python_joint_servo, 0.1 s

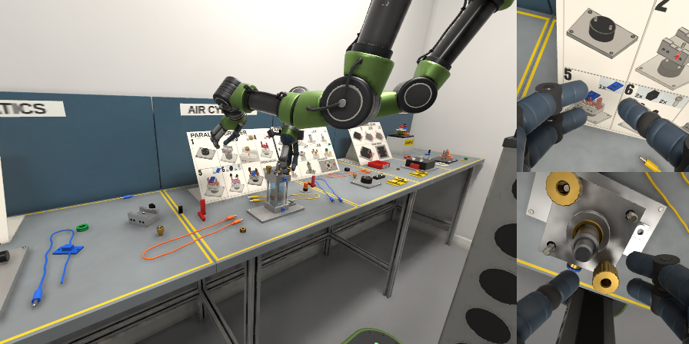R joints -40 20 73 39 -85 100, 434 168 172, 0 0 -100, 49 -87 0, 36, tips 0 -27 146, 12 26 147, -12 26 147. L joints 20 7 93 49 -73 61, 639 323 240, 65 11 -75, 17 -98 0, 23, tips 0 20 145, 12 -20 147, -12 -19 147. Torso joints 837. Base. Camera -152 687 388, 79 -54 -29, -55 -83 3
right.servo_j([-0.702, 0.344, 1.273, 0.684, -1.487, 1.741])
right.gripper.move(0.036)
right.move_thumb(0.000, -0.027, 0.146)
right.move_index(0.012, 0.026, 0.147)
right.move_middle(-0.012, 0.026, 0.147)
left.servo_j([0.348, 0.116, 1.620, 0.851, -1.279, 1.065])
left.gripper.move(0.023)
left.move_thumb(0.000, 0.020, 0.145)
left.move_index(0.012, -0.020, 0.147)
left.move_middle(-0.012, -0.019, 0.147)
torso.move(0.837)
base.move(0.000, 0.000, 0.000)

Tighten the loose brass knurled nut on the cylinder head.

right.servo_j([-0.702, 0.347, 1.270, 0.685, -1.496, 1.732])
right.gripper.move(0.027)
right.move_thumb(0.000, -0.022, 0.146)
right.move_index(0.012, 0.021, 0.147)
right.move_middle(-0.012, 0.020, 0.147)
left.servo_j([0.348, 0.116, 1.619, 0.850, -1.278, 1.065])
left.gripper.move(0.022)
left.move_index(0.012, -0.019, 0.147)
left.move_middle(-0.012, -0.019, 0.146)
